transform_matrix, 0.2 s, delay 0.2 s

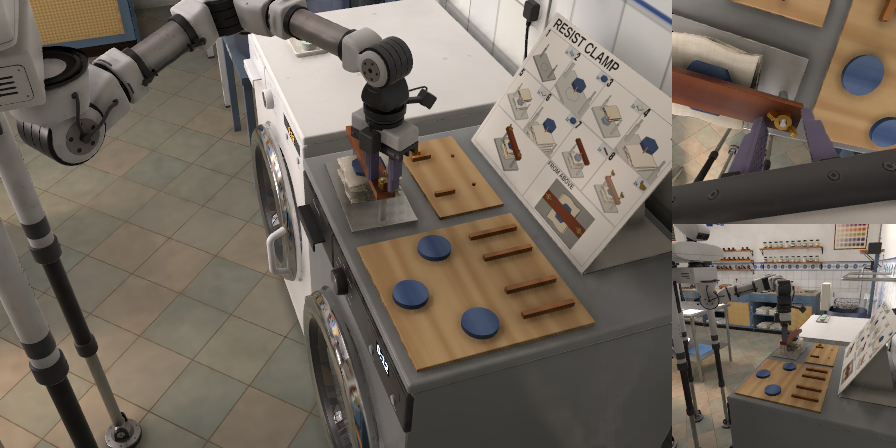R 738 -149 104, 1 0 -100, 42 -91 0, 38. Base. Camera 352 -1051 848, 24 72 -65, 94 -33 -2
matrix: 0.907 0.421 0.007 0.738 0.421 -0.907 0.000 -0.149 0.006 0.003 -1.000 0.104; gripper: 0.038
base: 0.000 0.000 0.000

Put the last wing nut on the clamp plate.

matrix: 0.912 0.410 0.007 0.739 0.410 -0.912 0.000 -0.148 0.006 0.003 -1.000 0.107
base: 0.000 0.000 0.001
